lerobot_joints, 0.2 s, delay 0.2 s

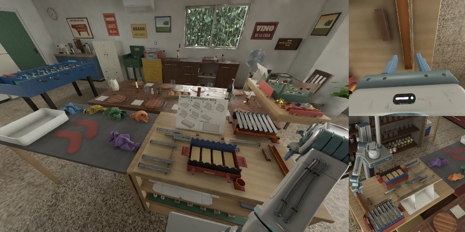R joints 43 51 1 65 0 64 -41, 542 -437 113, 0 0 -100, -2 -100 0, 51. Torso joints 519. Base. Camera 8 167 726, 79 16 -59, 20 -98 0
{"j1.pos": 42.5, "j2.pos": 51.4, "j3.pos": 0.6, "j4.pos": 65.0, "j5.pos": -0.4, "j6.pos": 63.6, "j7.pos": -40.6, "grip.pos": 46, "t1.pos": 519.4, "forward.pos": 0.0, "left.pos": 0.0, "turn_left.pos": 0.0}

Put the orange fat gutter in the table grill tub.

{"j1.pos": 40.7, "j2.pos": 60.2, "j3.pos": 1.1, "j4.pos": 56.3, "j5.pos": -0.1, "j6.pos": 63.0, "j7.pos": -39.2, "grip.pos": 46, "t1.pos": 519.4, "forward.pos": 0.0, "left.pos": 0.0, "turn_left.pos": 0.0}
